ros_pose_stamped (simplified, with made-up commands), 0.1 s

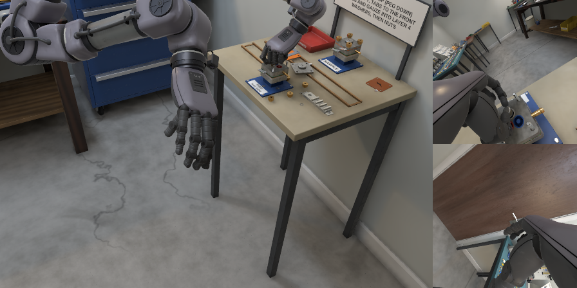R 339 -368 291, -13 -48 -87, 90 -42 10, 96, tips 15 -12 123, 26 105 124, 5 106 125, -16 106 122, -40 102 103. L 218 323 84, -8 4 -100, 47 88 0, 3, tips 15 -33 108, 22 -57 110, 5 -45 63, -12 -42 56, -28 -40 51. Base. Camera 670 -828 797, -37 65 -66, 85 52 3
right_pose: {position: {x: 0.3388, y: -0.3680, z: 0.2907}, orientation: {x: 0.820, y: 0.511, z: -0.188, w: 0.176}}
right_gripper: {position: 0.0960}
right_thumb: {thumb_x: 0.0150, thumb_y: -0.0121, thumb_z: 0.1231}
right_index: {index_x: 0.0259, index_y: 0.1054, index_z: 0.1244}
right_middle: {middle_x: 0.0050, middle_y: 0.1063, middle_z: 0.1253}
right_ring: {ring_x: -0.0161, ring_y: 0.1062, ring_z: 0.1217}
right_little: {little_x: -0.0397, little_y: 0.1020, little_z: 0.1032}
left_pose: {position: {x: 0.2180, y: 0.3229, z: 0.0839}, orientation: {x: -0.244, y: -0.969, z: -0.009, w: 0.042}}
left_gripper: {position: 0.0025}
left_thumb: {thumb_x: 0.0152, thumb_y: -0.0332, thumb_z: 0.1081}
left_index: {index_x: 0.0217, index_y: -0.0567, index_z: 0.1098}
left_middle: {middle_x: 0.0050, middle_y: -0.0448, middle_z: 0.0627}
left_ring: {ring_x: -0.0117, ring_y: -0.0421, ring_z: 0.0560}
left_little: {little_x: -0.0276, little_y: -0.0397, little_z: 0.0510}
base: {forward: 0.0000, left: 0.0000, turn_left: 0.000}

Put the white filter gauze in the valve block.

left_pose: {position: {x: 0.2189, y: 0.3234, z: 0.0829}, orientation: {x: -0.244, y: -0.969, z: -0.010, w: 0.041}}
left_gripper: {position: 0.0003}
left_thumb: {thumb_x: 0.0164, thumb_y: -0.0407, thumb_z: 0.1042}
left_index: {index_x: 0.0207, index_y: -0.0487, index_z: 0.1051}
left_middle: {middle_x: 0.0050, middle_y: -0.0449, middle_z: 0.0627}
left_ring: {ring_x: -0.0116, ring_y: -0.0422, ring_z: 0.0559}
left_little: {little_x: -0.0274, little_y: -0.0398, little_z: 0.0510}
base: {forward: -0.0001, left: 0.0001, turn_left: 0.000}
